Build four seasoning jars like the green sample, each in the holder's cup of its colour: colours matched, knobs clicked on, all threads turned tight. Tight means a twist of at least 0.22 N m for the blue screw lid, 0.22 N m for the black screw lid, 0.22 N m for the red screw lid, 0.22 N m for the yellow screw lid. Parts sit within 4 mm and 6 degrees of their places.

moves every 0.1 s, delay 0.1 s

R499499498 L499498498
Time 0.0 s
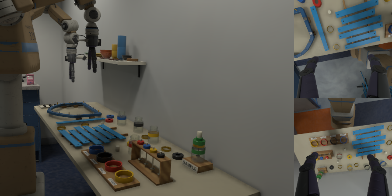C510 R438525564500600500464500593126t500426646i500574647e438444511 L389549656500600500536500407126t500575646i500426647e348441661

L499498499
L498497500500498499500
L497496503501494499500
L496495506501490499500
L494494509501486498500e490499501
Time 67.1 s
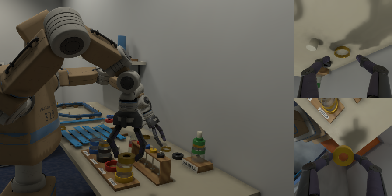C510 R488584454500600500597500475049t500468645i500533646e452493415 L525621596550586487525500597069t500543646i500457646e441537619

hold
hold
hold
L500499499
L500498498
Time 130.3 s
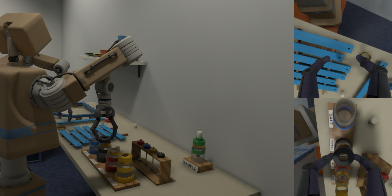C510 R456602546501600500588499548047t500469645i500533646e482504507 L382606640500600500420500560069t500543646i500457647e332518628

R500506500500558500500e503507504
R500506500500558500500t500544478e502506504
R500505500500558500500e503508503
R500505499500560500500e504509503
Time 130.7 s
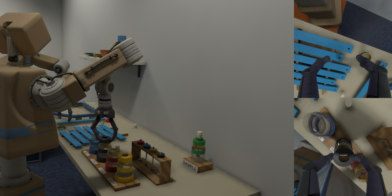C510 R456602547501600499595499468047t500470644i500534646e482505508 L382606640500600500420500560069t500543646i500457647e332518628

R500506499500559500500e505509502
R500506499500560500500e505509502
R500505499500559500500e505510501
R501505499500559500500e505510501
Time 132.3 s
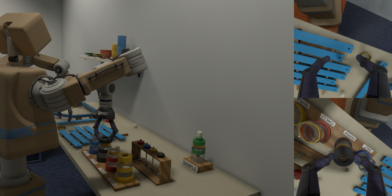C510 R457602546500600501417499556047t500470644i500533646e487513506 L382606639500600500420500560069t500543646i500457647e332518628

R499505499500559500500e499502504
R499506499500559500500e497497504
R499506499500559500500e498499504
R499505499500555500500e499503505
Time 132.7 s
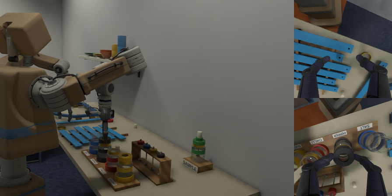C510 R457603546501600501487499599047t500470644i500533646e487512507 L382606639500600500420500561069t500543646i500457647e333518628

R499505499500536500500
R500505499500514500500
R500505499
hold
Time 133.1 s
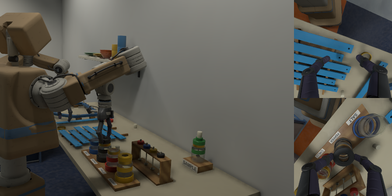C510 R457603546501600500529499596047t500470644i500533646e486512507 L382606640500600500420500561069t500543646i500457647e333518628

Rt500535485i500449475
R500501499t500513497i500480496
R500498499t500499500i500500501
R500498499500494501500t500497500i500503500
R500498499499484501500t500496500i500504500
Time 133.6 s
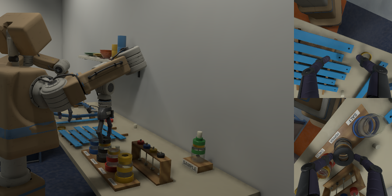C510 R457602546501600500529499596051t500467645i500535646e486512507 L382606640500600500420500560069t500543646i500457647e332518628

R499498499499468501500t500493501i500506500
R499498500500453500500t500493501i500504500
R500499500501446500500t500496501i500502500e497496501
R500499500500443500500
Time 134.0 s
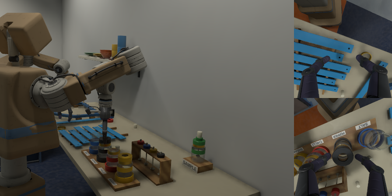C510 R457602547500600500476500597064t500460646i500540646e486511507 L382606640500600500420500561069t500543646i500457647e332518628

R499499499500443500500
R499499499500444500500
R500499499500443500500e498496500
R500499499500442500500
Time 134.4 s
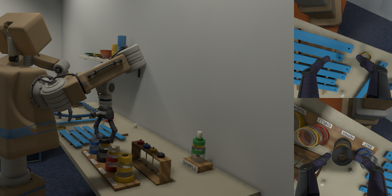C510 R457602547500600500412500548064t500459646i500540646e486510507 L382606640500600500420500560069t500543646i500457647e332518628

R499498499500443500500
R499498499500444500500e497496501
R499499499500443500500
R499499499500443500500
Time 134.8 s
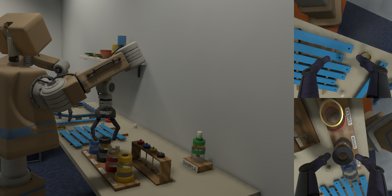C510 R457602547500600500405500468064t500459646i500540646e485508507 L382606640500600500420500560069t500543646i500457647e332518628

R499499499500443500500e498497501
R500499499500443500500
R500499499500444500500
R499499499500442500500e498496501
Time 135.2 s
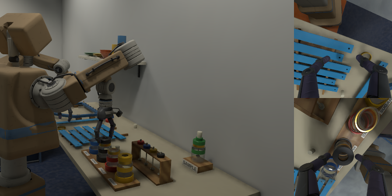C510 R457602547500600499460500408064t500459646i500540646e484506507 L382606640500600500420500560069t500543646i500457647e332518628

R499499499501443500500
R499499499500443500500
R499499499500443500500e497496501
R500499499500444500500
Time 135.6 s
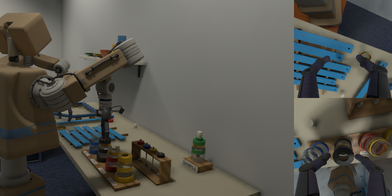C510 R457602547500600500541499409064t500459646i500540646e483505507 L382606640500600500420500560069t500543646i500457647e332518628

R500499498500443500500
R499499499500443501500e497496501
R499499499500443501500
R499498499500447500500
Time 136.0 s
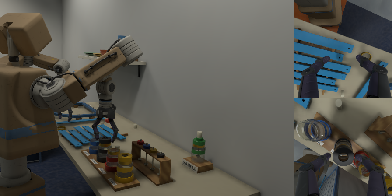C510 R457602547500600500595500470064t500459646i500540646e481503507 L382606640500600500420500561069t500543646i500457647e332518628

R500499499500467500500
R500499499
hold
hold
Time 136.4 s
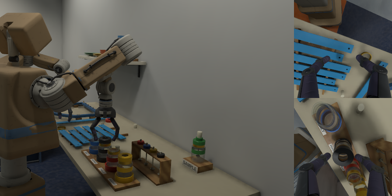C510 R457602547500600499600500509064t500459646i500540646e481502507 L382606640500600500420500561069t500543646i500457647e332518628

hold
hold
R499499499
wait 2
Rt500512500i500488500
Rt500506499i500491499
Rt500521495i500469492
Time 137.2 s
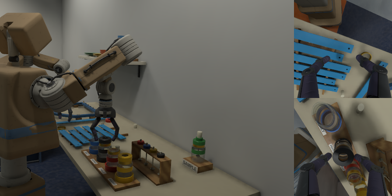C510 R457602547500600499600500508054t500465646i500535647e481502507 L382606640500600500420500561069t500543646i500457647e332518628

Rt500510498i500486497
Rt500528491i500463486
Rt500543480i500444468
R499499499501506500500t500546476i500440461
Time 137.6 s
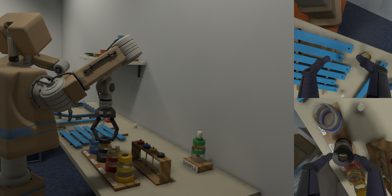C510 R457602547500600499600500508049t500467645i500533646e481502507 L382606640500600500420500561069t500543646i500457647e332518628

R499501499501516500500t500546476i500439460
R499502498500530500500t500545477
R500503498499544500500e501505504
R500504498499553500500
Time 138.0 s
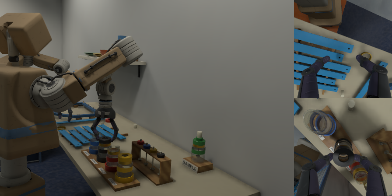C510 R457603547500600500597500478047t500469645i500533646e482503507 L382606640500600500420500560069t500543646i500457647e332518628

R500503498500557500500
R500503498500558500500
R500503498500556500500e502506503
R500503498500557500500
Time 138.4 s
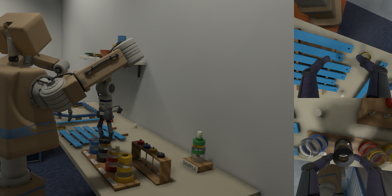C510 R457603547500600500551500414047t500469644i500533645e483505507 L382606640500600500420500560069t500543646i500457647e332518628

R500503498500557500500
R500503498499556500500
R499503498499557500500e502506503
R499503497500557500500
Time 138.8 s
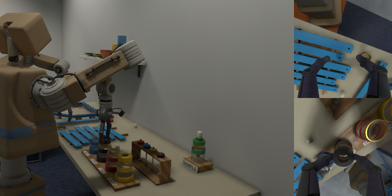C510 R457603547500600500472500404047t500469644i500533645e484507507 L382606640500600500420500561069t500543646i500457647e332518628

R499503497500557500500
R499503498500557500500e502506503
R499503498500556500500
R499503498500556500500
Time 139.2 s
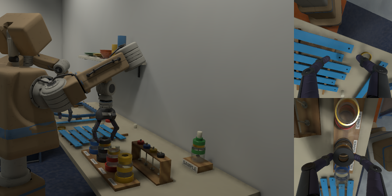C510 R457603547500600500411500455047t500469644i500533645e485508507 L382606640500600500420500561069t500543646i500457647e332518628

R499503498500556500500e502506503
R498503498500556500500
R498503498500557500500
R499503499499556500500e501506504
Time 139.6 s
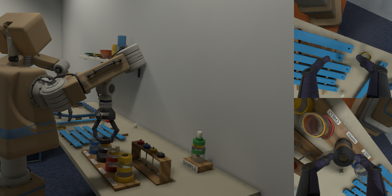C510 R457603546500600500406500535047t500469644i500533645e486510507 L382606640500600500420500560069t500543646i500457647e332518628

R499503499499556500500
R498503499500557500500
R499503499500556500500e502506502
R499503499500557500500
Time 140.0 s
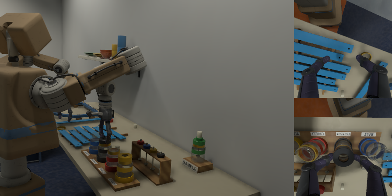C510 R457603546500600500461500592047t500469644i500533645e486512507 L382606640500600500420500560069t500543646i500457647e332518628

R499503499500556500500
R499503499500544500500
R500503499500523500500
hold
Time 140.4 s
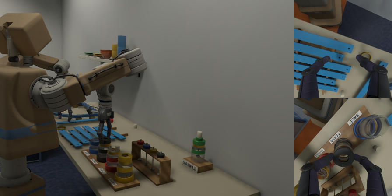C510 R457603546500600500529500596047t500469644i500533645e487513507 L382606640500600500420500560069t500543646i500457647e332518628

hold
R500500499t500535486i500449475e498498502
R500498499500499500500t500513497i500480496
R499497499500493500500t500499500i500501500
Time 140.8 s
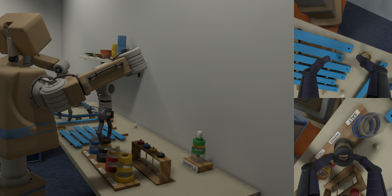C510 R457603546500600500531500595047t500469644i500533646e487513507 L382606640500600500420500560069t500543646i500457647e332518628

R499497499500484500500t500497500i500503500
R499497499500467500500t500496500i500504500
R499498499500452500500t500494500i500505500
R499498499500444500500t500493501i500504500e497495501
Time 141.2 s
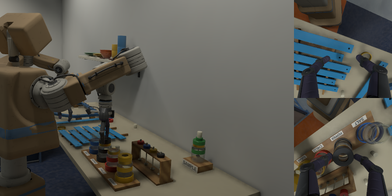C510 R457603546500600500497500600056t500464645i500537646e487512507 L382606640500600500420500561069t500543646i500457647e332518628

R499499499500442500500t500496501i500502500
R499499499500444500500t500499501
R499499499500443500500
R500499499500443500500e497496501
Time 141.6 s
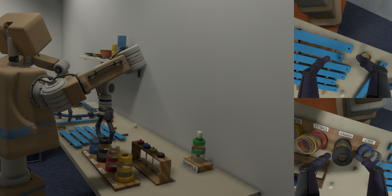C510 R457603546500600500424500565064t500459646i500540646e486510507 L382606640500600500420500561069t500543646i500457647e332518628

R500499499500442500500
R499498499500443500500
R499499499500444500500e498496501
R499499499500444500500
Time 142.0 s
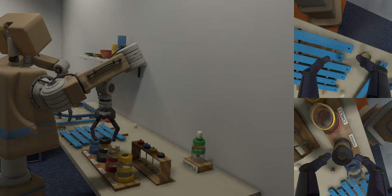C510 R457602546500600500401500486063t500460646i500540646e485509507 L382606640500600500420500561069t500543646i500457647e332518628

R499499499500443500500
R499499499500443500500
R500499499500442500500e497496501
R500499499500442500500
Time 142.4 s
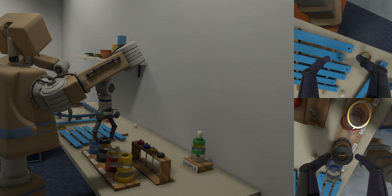C510 R457603546500600500444500417063t500460646i500540646e484508507 L382606640500600500420500560069t500543646i500457647e332518628

R499498499501443500500
R499499499501443500500e498496500
R499499499500442500500
R499499499500442500500
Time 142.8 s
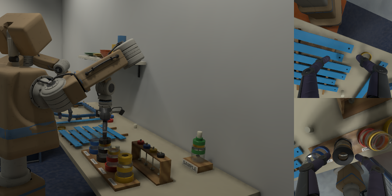C510 R457603546500600500524500403063t500460646i500540646e483506507 L382606640500600500420500561069t500543646i500457647e332518628

R500499499500447500500
R500498499500466500500
R499498499
hold
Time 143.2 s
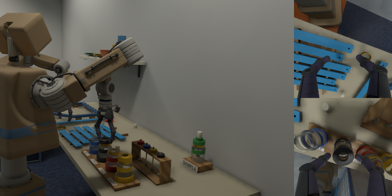C510 R457602546500600500576500435063t500460646i500540646e482505507 L382606640500600500420500560069t500543646i500457647e332518628

hold
R499499499500500500500t500506500i500494500
Rt500504500
Rt500520496i500471494
Rt500505500i500500501
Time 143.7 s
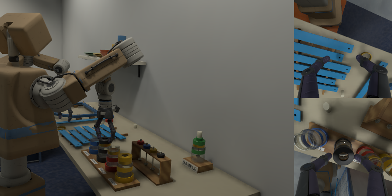C510 R457602546500600500576500435056t500463646i500536646e482505507 L382606640500600500420500560069t500543646i500457647e332518628

Rt500507499i500490499
Rt500525493i500463487
Rt500540482i500442467
Rt500545477i500438459
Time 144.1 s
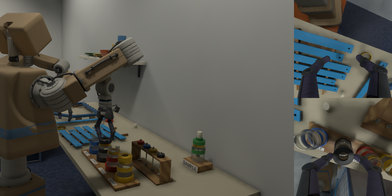C510 R457602546500600500576500435051t500467646i500534647e482505507 L382606640500600500420500561069t500543646i500457647e332518628

R499499499500502500500t500546476i500438459
R499500499500511500500t500545477i500439460e499500502
R500502499500523500500t500543479i500440462
R500504499500537500500
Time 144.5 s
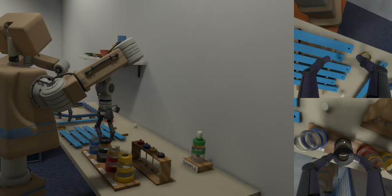C510 R457603546500600500572500430047t500469645i500533646e482505507 L382606640500600500420500561069t500543646i500457647e332518628

R500505499500548500500
R500506499500553500500t500542480i500441464e503507503
R500506499500554500500e503507503
R500507498500555500500e504509503
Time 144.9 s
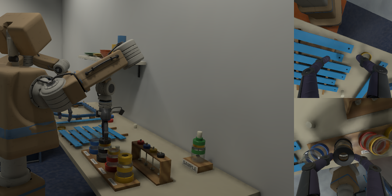C510 R457603547500600500517500401047t500469645i500533646e483506507 L382606640500600500420500560069t500543646i500457647e332518628

R500508498500555500500e504510503
R500509498500555500500e504510504
R500509498500555500500e504511504
R500510498500556500500t500543479i500440464e504511504
